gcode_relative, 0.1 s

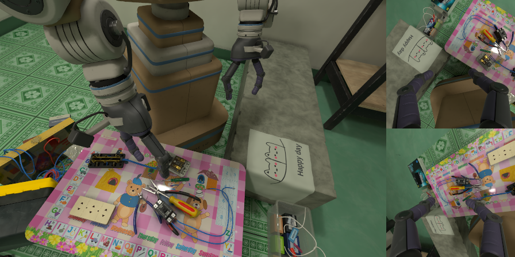R 463 -287 553, 36 12 -93, -88 -29 -37, 62, tips 0 -40 146, 0 39 147. L 375 41 546, 34 -6 -94, -18 -98 0, 72, tips 0 45 146, 0 -44 147. Camera 638 -340 890, -48 40 -78, 53 84 11

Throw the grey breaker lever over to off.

T1 G91 G1 X-0.3 Y0.0 Z-9.6 A0.0 B0.0 C0.0 S62.3
T2 G91 G1 X-0.2 Y0.2 Z-9.3 A0.0 B0.0 C0.0 S72.2
